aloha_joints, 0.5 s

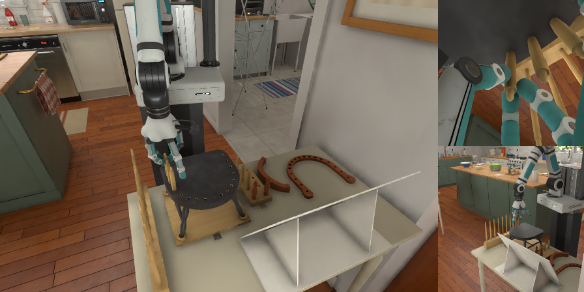R joints 1 12 137 -2 32 78, 413 -8 220, -1 -2 -100, 22 -97 1, 12, tips 0 -14 146, 90 -29 145, 8 10 146, -9 11 146, -98 -32 141. Torso joints 712. Base. Camera 996 66 662, -81 12 -58, 15 99 0
[0.014, 0.206, 2.386, -0.032, 0.561, 1.358, 0.07, 0.000, -0.014, 0.146, 0.090, -0.029, 0.145, 0.008, 0.010, 0.146, -0.009, 0.011, 0.146, -0.098, -0.032, 0.141, 0.712, 0.000, 0.000, 0.000]

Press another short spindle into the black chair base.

[0.024, 0.132, 2.392, 0.002, 0.615, 1.319, 0.13, 0.000, -0.018, 0.146, 0.104, -0.034, 0.136, 0.011, 0.014, 0.146, -0.011, 0.014, 0.147, -0.106, -0.035, 0.135, 0.712, 0.000, 0.000, 0.000]
